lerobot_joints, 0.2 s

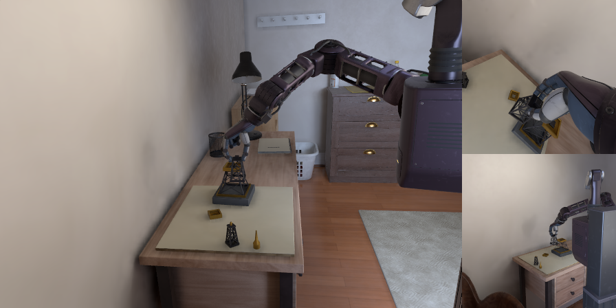R joints 115 30 -118 105 -109 50 -112, 560 -19 189, 0 0 -100, 95 31 0, 23, tips 13 21 104, 20 57 105, 5 56 105, -8 34 48, -18 34 44. Torso joints 613. Base. Camera 176 865 529, 39 -86 -32, -92 -40 -5
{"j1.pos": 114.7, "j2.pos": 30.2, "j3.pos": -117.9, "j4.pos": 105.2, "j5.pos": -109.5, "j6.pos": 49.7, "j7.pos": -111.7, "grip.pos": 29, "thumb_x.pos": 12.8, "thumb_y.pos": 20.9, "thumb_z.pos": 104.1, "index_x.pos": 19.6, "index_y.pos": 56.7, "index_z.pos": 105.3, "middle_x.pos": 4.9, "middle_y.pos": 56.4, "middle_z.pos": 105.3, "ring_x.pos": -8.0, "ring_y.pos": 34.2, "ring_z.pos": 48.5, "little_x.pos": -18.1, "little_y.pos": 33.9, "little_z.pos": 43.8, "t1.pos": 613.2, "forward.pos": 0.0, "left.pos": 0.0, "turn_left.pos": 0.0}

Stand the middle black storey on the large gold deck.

{"j1.pos": 116.4, "j2.pos": 34.2, "j3.pos": -117.9, "j4.pos": 99.6, "j5.pos": -102.8, "j6.pos": 50.0, "j7.pos": -121.7, "grip.pos": 10, "thumb_x.pos": 13.9, "thumb_y.pos": 38.4, "thumb_z.pos": 99.2, "index_x.pos": 18.6, "index_y.pos": 48.0, "index_z.pos": 103.1, "middle_x.pos": 4.6, "middle_y.pos": 47.6, "middle_z.pos": 102.2, "ring_x.pos": -8.0, "ring_y.pos": 34.5, "ring_z.pos": 48.3, "little_x.pos": -17.9, "little_y.pos": 34.2, "little_z.pos": 43.6, "t1.pos": 613.2, "forward.pos": 0.0, "left.pos": 0.0, "turn_left.pos": 0.0}
